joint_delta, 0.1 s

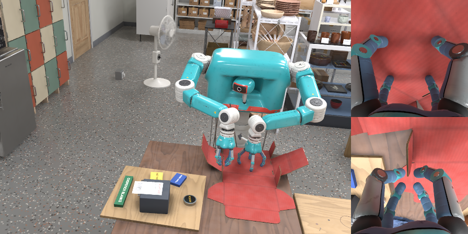R joints 80 26 -70 65 73 -82 9, 587 -99 93, 18 -1 -98, 69 71 12, 23, tips 0 -19 123, 18 0 123, 0 18 123, -19 0 123. L joints 76 23 -79 83 -103 80 -105, 451 39 15, 1 0 -100, -100 0 -1, 90, tips 0 52 123, 51 0 123, 0 -52 123, -52 0 123. Torso joints 412. Base. Camera 1880 -166 940, -89 -11 -45, -14 99 4

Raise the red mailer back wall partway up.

R489495480488505527496494t500504500i496500500m500496500r504500500 L494492493487495494498501t500500500i509500500m500499500r505500501
